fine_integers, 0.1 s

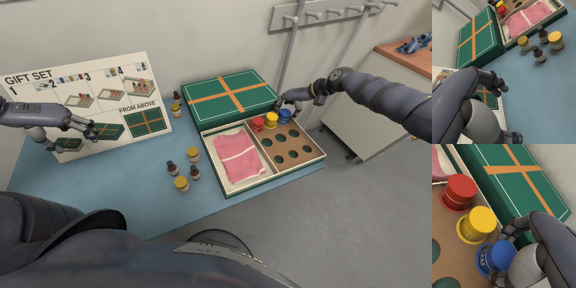R 675 -146 67, 0 0 -100, 41 91 0, 46, tips 15 15 125, 24 75 125, 7 76 126, -10 43 56, -22 42 51. L 268 439 204, 0 0 -100, -70 71 0, 65, tips 15 -7 125, 24 -87 126, 6 -87 125, -10 -40 66, -21 -39 59. Base. Head 14 55. Camera 120 18 550, 56 14 -82, 24 -97 0
67451,-14597,6675,6599,30704,61,4595,1476,1476,12458,2420,7500,12537,673,7643,12565,-1036,4291,5570,-2211,4216,5057,26843,43912,20431,11954,-29040,-16,6540,1492,-655,12472,2371,-8706,12573,624,-8685,12545,-983,-4020,6596,-2096,-3878,5918,0,0,0,2456,9597

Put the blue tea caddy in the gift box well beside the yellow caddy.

66759,-13787,9354,6608,30696,72,5965,1483,800,12460,2422,8352,12537,672,8447,12570,-986,4091,5820,-2161,4016,5257,26822,43927,20434,11955,-29043,-12,6585,1487,-685,12473,2369,-8723,12573,620,-8726,12545,-990,-4062,6584,-2104,-3886,5910,-12,0,5,2451,9594
